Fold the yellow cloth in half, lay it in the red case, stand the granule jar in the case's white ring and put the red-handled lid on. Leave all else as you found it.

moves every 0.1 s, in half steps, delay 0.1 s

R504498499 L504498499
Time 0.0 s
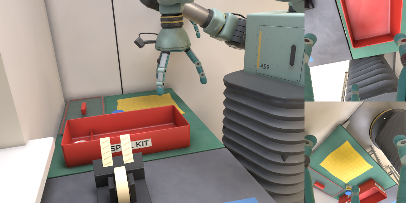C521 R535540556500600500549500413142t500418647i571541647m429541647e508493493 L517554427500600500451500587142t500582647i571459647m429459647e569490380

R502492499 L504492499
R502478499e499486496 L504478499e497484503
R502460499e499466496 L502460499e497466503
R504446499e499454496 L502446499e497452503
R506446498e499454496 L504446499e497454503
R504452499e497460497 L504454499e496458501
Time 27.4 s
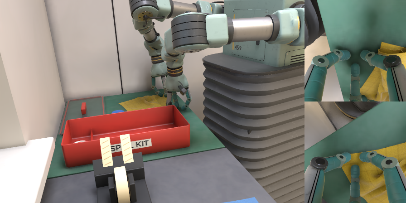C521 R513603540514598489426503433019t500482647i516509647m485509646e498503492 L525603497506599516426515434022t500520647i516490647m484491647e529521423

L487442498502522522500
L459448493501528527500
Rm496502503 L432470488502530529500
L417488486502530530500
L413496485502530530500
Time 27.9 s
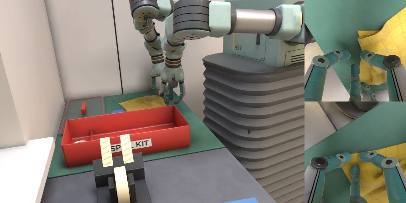C521 R513603540514598489426503433020t500482647i516509647m485509647e498502492 L516594496491598517413501451022t500519647i516490647m484491647e530512421

L413498485502530530500
Rm495502502 L415498485502530530500
L417500486502530530500
L426508488501526527500
L448522492501518518500
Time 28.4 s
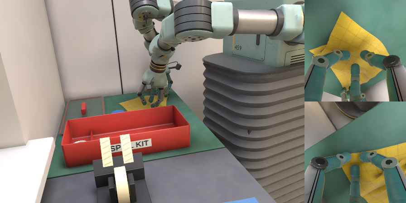C521 R513603540514598489426503433019t500482647i516509647m485509647e498502492 L494594493473593524406479474022t500519647i516490647m484491647e531512418

L474534495
L491540498501502504500e498532501
L500536500e499526502
hold
Rm494503502 L496506499
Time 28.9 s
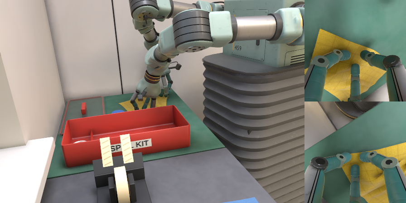C521 R513603540514598489426503433019t500482647i516509647m485509647e498502492 L489603492469591526406474479021t500519647i516491646m484491647e530519418

L475502499
L458500499i502499501
L448500500i504500501
L447500503t500500499i505501501
Rm495502502 L447500505
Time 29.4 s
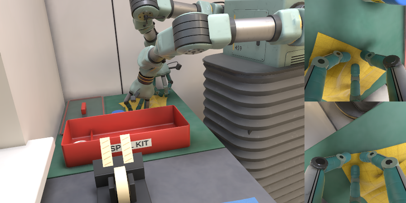C521 R513603540514598489426503433020t500482647i516509647m484509646e498502492 L481603492469592526406474479021t500519647i514489646m484491647e530521420

L448500507i505502502
L448500509i506502502
L457500510
L474500505i506503502
hold
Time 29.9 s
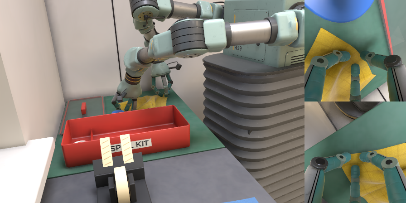C521 R513603540514598489426503433020t500482647i516509647m484509646e498503492 L469603494469592526406474479022t500519646i515490646m484491647e529525427

Li506502502
Rm495502502 L499502498i506502502
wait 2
R495470497501488498500 L506470498497496490500
R481444493501476498500 L516444498496494478500
R449444483501466498500m500500501 L548442501496492470500i501500501
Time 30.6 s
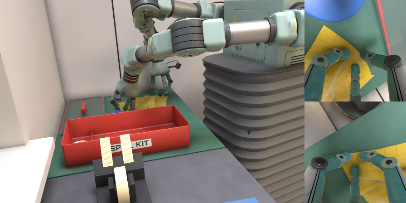C521 R512600540516598490429504429022t500482647i516509647m481510648e499501491 L469600494472593524405477478024t500519646i520492647m484491647e529524428

R422466474501460498500m503499499 L582466502494490466500i497499499
R399486468501458498500m504498498e516500470 L601486502492490465500i496498499
R393494466501458498500e506510484 L602494500491490463500
R391498467501458498500m502499499e498518492 L604498501493490462500
R393500468502460499500e493524498 L604500501494490464500
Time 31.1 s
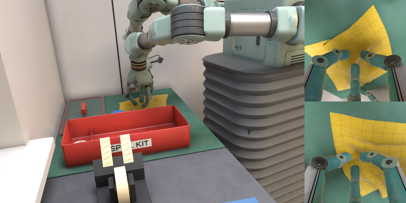C521 R491595534520598497456506410020t500482647i516509647m484509647e505496485 L489594494497598518404503470023t500519646i517490647m484491647e529516429

R399502468500460500500 L600502501494492464500
R410506470500464500500 L591506499493492469500
R436518479500476500500 L566518500496494478500
R463530488500488500500 L539530499497498488500
R488538495 L518540499
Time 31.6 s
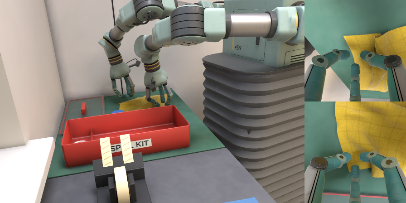C521 R470597528522598503483507402020t500482647i516509647m484509646e502502485 L510597495519597514410523464023t500519646i517490647m484491647e529516427

R498538499 L508540500
R502524499 L504526499
R502508501 L506508500
R502502508 L524502504
R497502518m498501502 L541502507t500501502
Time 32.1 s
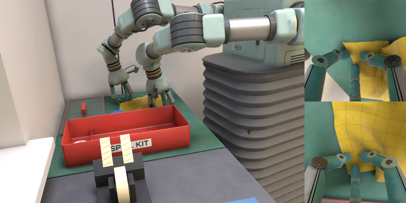C521 R468603528521598503483507402019t500482647i516509647m486508645e500508486 L511603495520597513410524464022t500519646i517490647m484491647e529521428

R495502524m497501502 L553504510
R493500527m495499502 L557504511
R491500527m492498503 L561506510
R491500527m491497503 L563508509501500496500
R491500527m490497504 L561508510t500497500
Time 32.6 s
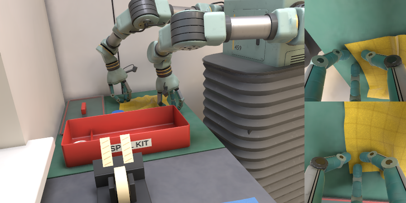C521 R466604532521598503483507402018t500482647i516509647m490511645e498509490 L521603496519597513410522464024t500521647i517490647m484491647e529519427

R491500526m489497504 L559508510
R495500518m488496504e491502519 L544508508
Rm486496504e495500512 Lt500496499
Rm485496504
Rm485497504
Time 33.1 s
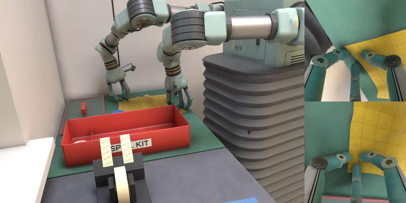C521 R464603536521598503483506402017t500482647i516509647m489509645e496508494 L529603498519597514410523464023t500520647i517490647m484491647e529519426

Rm485497504 Lt500497499
Rm484498504
Rm484498504
Rm483498504
Rm483498504
Rm483498504 Lt500499500
Rm483499504
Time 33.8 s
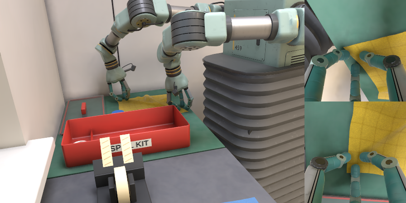C521 R464603536521598503483507402018t500482647i516509647m486508646e496508494 L529603498520597514410523464022t500518646i517490647m484491647e529519426

R502496506501504502500t500494500i505503500m477502504 L506496500500498500500t500506501i504498500m495497500
R504476505499516504500t500487500i511507500m469507502 L506478500499490502500t500516501i511493500m488493500
R511460503496528507500m468509501 L496460499500482506500t500519500
R529454500495536510500m477510499 L476454496499476511500t500512500i508495500
R547460497495536510500m504504499 L459464493499474513500t500503500
R557474494495536510500m515501499 L446478493498474513500t500498500
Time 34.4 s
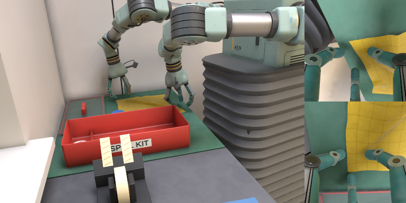C521 R466598537517598498468503405055t500470647i525515647m456515648e497503494 L527598498515598515413520455049t500535647i527484647m473484647e530515425

R561486495494536508500i501500500m517499499 L438490495498474513500
R563492496494538508500m511498499 L434494496498474513500
R563494496492538509500 L434496496498474513500
R563494496493536510500 L436496493498474513500
R559500496494532508500m501500500e505488496 L442500494498476513500
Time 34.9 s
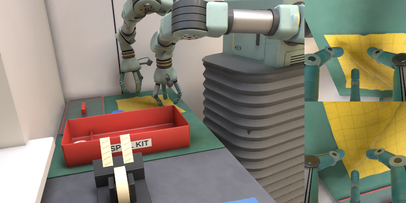C521 R479595535507599489441495419047t500469647i527516647m472516646e501496490 L512595497501599515423510437050t500533647i528483647m472484647e530512425

R549514496497524505500e498504501 L455516496498482509500
R532524497499514502500 L472526498500490506500
R516520499 L487522498
hold
hold
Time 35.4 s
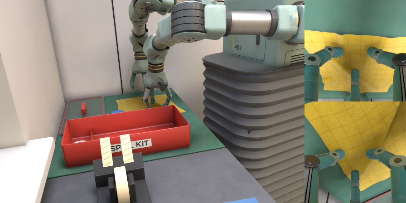C521 R489598535501599485428490431046t500469647i527516647m473516646e501496490 L502599496493599513432505427050t500533647i528483647m472484647e529514427

hold
hold
R501506498498500501500 L498506501
R501516498 L495514504
R501524498 L493520504498498501500
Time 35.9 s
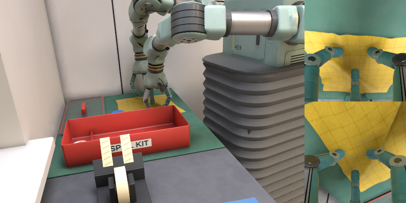C521 R489599535501599485428490431046t500469647i527516647m473516646e501497490 L501599496493599513432505427050t500533647i528483647m472484647e529515428

R501522498498500501500 L493518504499498502500
R501514498 L497510503499500502500
hold
L502500499
Rt500499500
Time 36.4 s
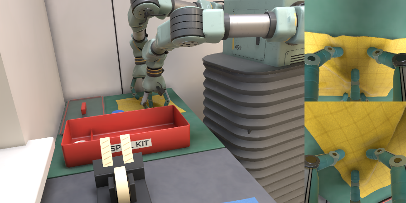C521 R489603534501599484428489431046t500470646i527516647m473516646e499500491 L500603497492599512432503427050t500533647i529483647m472484647e529517430

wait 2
R500500500t500504500i496497500m504498500 L499500498t500495500i496503500m505503500
R496500501 L498500494
R494500500i496497500m504498500 L496500493t500495500m505503500
R492500500t500504500i495498500m504498500 L494500493t500495500i495503500m505503500
R492500500t500504500i495498500m504498500 L494500493t500495500m505503500
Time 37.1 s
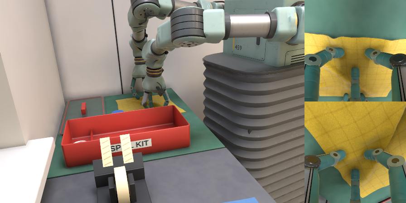C521 R488603535501599484428489431039t500472646i524513647m476514646e499501491 L499603496492599512432504427042t500528647i527484647m476486647e529518430

R492500500t500504500i495498500m504498500 L496500493t500495500i496504500m505503500
R492500500t500504500i495497500m504498500 L494500493t500495500i500502500m505503500
R492500500t500505500i496497500m504498500 L494500493t500495500m505503500
R494500500i496497500m504498500 L496500493t500495500m505503500
R494500500t500505500i495497500m504497500 L496500493t500495500m505503500
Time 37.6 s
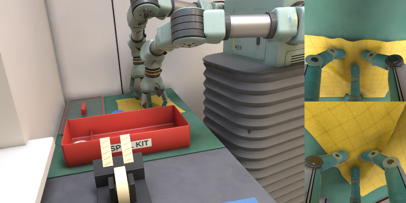C521 R486603535501599484428490431028t500475647i517510647m481511646e499501492 L498603495492599512432504427030t500521647i524483647m483490647e529518429

R494500500t500505500i495497500m504497500 L495500491t500495500m505503500
R492500502t500505500i495497500m504497500 L495500491t500495500m505503500
R492500502t500505500i495497500m504498500 L495500491t500495500m505503500
R494500500t500505500i495497500m504498500 L496500493t500495500m506503499
R494500500t500505500i495497500m504498500 L496502493t500495500m506503499
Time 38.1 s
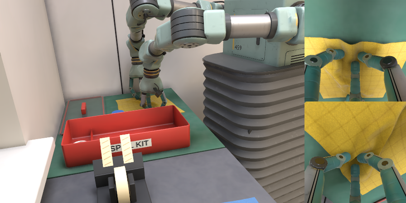C521 R485603536501599484428489431014t500482647i511506647m487507647e498501492 L497603494492599512432504427020t500513647i524482647m490494647e529518428

R494500500t500505500i495497499m504497500 L495502491t500495500m505503499
R494500500t500505500i494497499m504497500 L493502491t500495500m505503500
Rt500505500i494497499m505497500 L493502491t500494500
Rt500506500m505497500 Lt500494499m505504499
Rt500506499i495497499m506497499 L498502494t500493499
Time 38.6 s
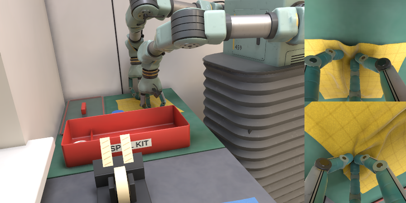C521 R483603536501599484428489431003t500487647i505503647m491504647e498502493 L496603493493599512432504427014t500508648i524481647m495496648e529518427

Rt500507499m507496499 Lt500493496i496508498m508506495
Rt500504498i496498498m505498498 Lt500487493i488513495m516511489
Rt500510495i488494492m513493492 L499500496t500482488i481516490m523516482
Rt500517491i479489486m520489486 Lt500482489i483512491m523517482
Rt500521489i475487482m525486482 L504496499i488507494
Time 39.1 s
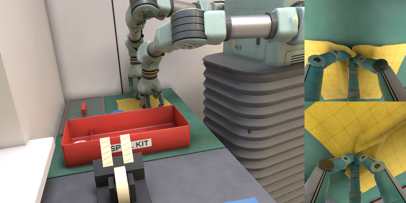C521 R483603536501599484428489431000t500489648i504501648m493503648e498501493 L495604492492599512432504427003t500504647i515491643m498494648e529519427

R501500498t500520489i476488482 Li490506495
hold
Rm524487482 Lt500483490m522518482
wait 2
R501484498 L502482499
R503468495 L502466499
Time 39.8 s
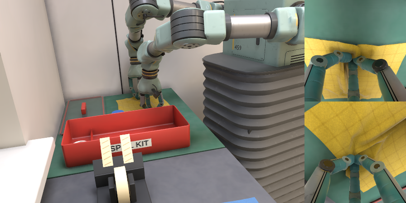C521 R483603536501599484428489431000t500492647i504501648m494502648e498501493 L495603492492599512432503427001t500503647i513492642m498494648e529518427

R503456495t500515492i479489485m521490486e512464499 L502454501
R505456496t500511495i485492490m516493491 L504458501
R504470499t500512493i482491488m518492489 L502470501
Rt500514492i480489486m520491487
R502496499t500513493i486492489m517492489
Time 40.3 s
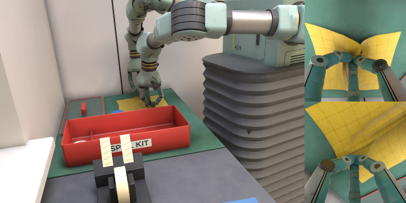C521 R483596535500599484428489431000t500492647i504502648m493502648e501494492 L495596493492599512432503427001t500503647i513492642m498493648e530513427

Rt500515492i482490486m521490486
Rt500516491i481490485m522489485
Rt500518490i478488483m524488483
R504496499501504502500t500512492i483491486m518490486
R506496500501510502500t500494497i502501495m500501494
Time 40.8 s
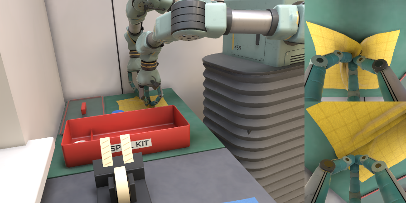C521 R483595535501599483428489431000t500493647i504502648m494502648e501494492 L495595493492599512432503427001t500503647i513492642m498493648e530513427

R506496500500514500500t500474501i519510499m478513499
R508496500500514500500t500470501i531518501m472516500
R508496500500514500500t500475501i528516502m473515502
R508496500500514500500t500487499m485509500
R508496500499516498500t500495500i506504500
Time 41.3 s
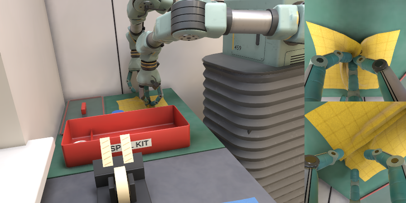C521 R484595536499599484422489439051t500465647i528516647m471515647e501495491 L495595493492599512432503427001t500503647i513492642m498493648e530513427

R508498500499516498500t500499500
R508498500500516500500i500501500m500501500
R508500500500514500500
R508500500500514500500i499500500m501500500
R506502500500514500500
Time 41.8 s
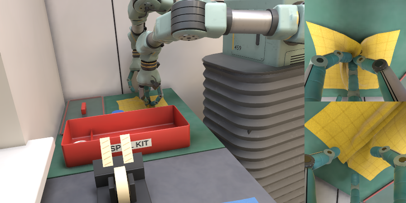C521 R485595536497599484415489449063t500460646i534520647m465520646e501496490 L495595493492599512432503427001t500503647i513492642m498493648e530513427

R506502500500516500500
R506502500500516500500
R504502501500516500500
R504502501500514500500
R504502499500514500500
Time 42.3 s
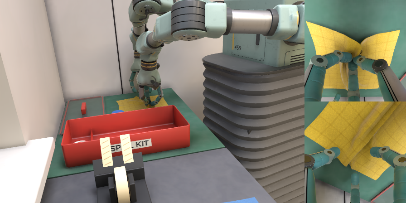C521 R486596536496599484409490460063t500460646i534520647m466520646e501498489 L495595493492599512432503427001t500503647i513492642m498493648e530513427

R506502498502514499500
R506502498502516499500e501510496
R504502501500516500500
R504502499500512500500
hold
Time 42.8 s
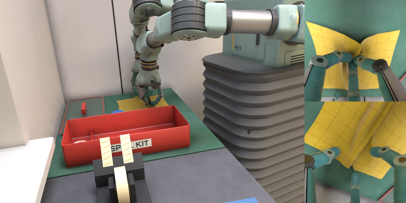C521 R487598536494599485404490472063t500460646i534520647m466520646e501499488 L495595493492599512432503427001t500503647i513492642m498493648e530513427

R504498499500502500500
hold
hold
R499504496t500505500i495497500m504498500
R494510493498500499500
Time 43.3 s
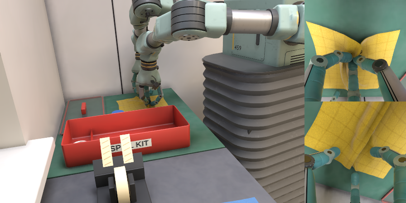C521 R487598536494599485404490475062t500461646i534519647m466519646e501500488 L495595493492599512432503427001t500503647i513492642m498493648e530513427

R494520493t500505500i495497500m504498500
R499524496t500505500i495497500m504498500
R504518499t500505500i495497500m504498500
Rt500505500i495497500m504498500
R504498501t500505500i495497500m504498500
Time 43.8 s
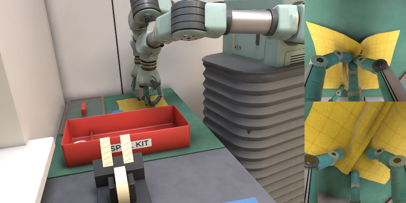C521 R486603535495599484404491475046t500469646i526515647m472516646e500504488 L495595493492599512432503427001t500503647i513492642m498493648e530513427

R506498500t500505500i495497500m504498500
Rt500505500i495497500m504498500
Rt500505500i495497500m504498500
R504498501t500505500i495497499m504498500
Rt500505500i495497499m504497500
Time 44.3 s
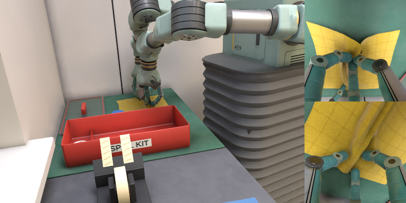C521 R486603535495599484404491475032t500477646i519511647m477514646e500504488 L495595493492599512432503427001t500503647i513492642m498493648e530513427

R506498500t500505500i495497500m504497500
Rt500505500m504497500
Rt500505500i496498500m504498500
R504498501t500505500i495497500m504498500
Rt500505500m504498500
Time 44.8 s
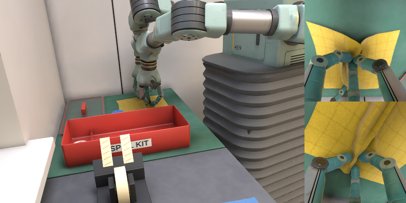C521 R486603535495599484404491475018t500484646i513508647m483510646e500504489 L495595493492599512432503427001t500503647i513492642m498493648e530513427

R504498501t500505500i496497500m504497500
Rt500505500i495497500m504497500
R506498500t500505500i495497500m504497500
Rt500505500i495497500m505497500
Rt500506500i494496499m505497500
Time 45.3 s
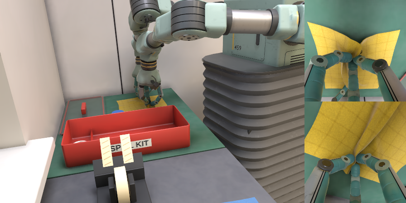C521 R487603536495599484404491475007t500490647i508505648m487508647e499504489 L495595493492599512432503427001t500503647i513492642m498493648e530513427

R504498499t500506499i493495498m506496499
Rt500503498i495497497m503497498
Rt500510495i486491492m511492494
Rt500517491i479487486m518488488
Rt500521488i474484481m522486484
Rm520487485
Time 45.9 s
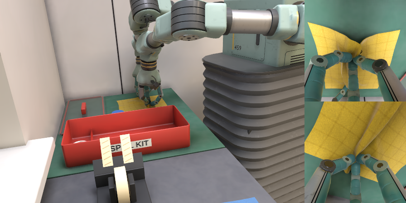C521 R487603536495599484404491475002t500492648i507505649m492506647e499504489 L495595493492599512432503427001t500503647i513492642m498493648e530513427

hold
Rm517488487
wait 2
R502480501502492499500 L503488497500504500500
R503460503502486499500 L505480495501510498500
R501448504504482499500e512452505 L504474493503512495500
R501446504504482499500e514454504 L504474493503512495500
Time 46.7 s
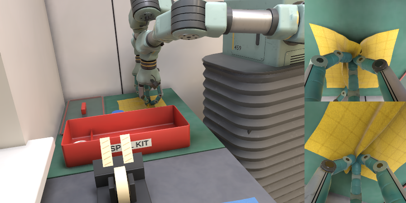C521 R487600536496599484405491471000t500492648i507505649m495506645e500502489 L495594493493599513430504429001t500503647i513492642m498493648e530512426

R501446504502482499500 L502474493501512498500
R502450506502484499500 L502476493501512498500
R501466504502490499500 L503484495501508498500
Lt500483490
hold
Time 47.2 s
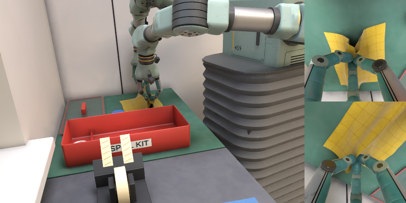C521 R487589537498599486409493458000t500492648i507505649m495506645e504491489 L495589492497599515424507435000t500503646i512493642m499493648e530510424

hold
hold
R501466498499498498500 L504466499499500498500i490505495
R499434496499496498500 L503434497500498494500
R497406497501494498500 L503406495502496491500
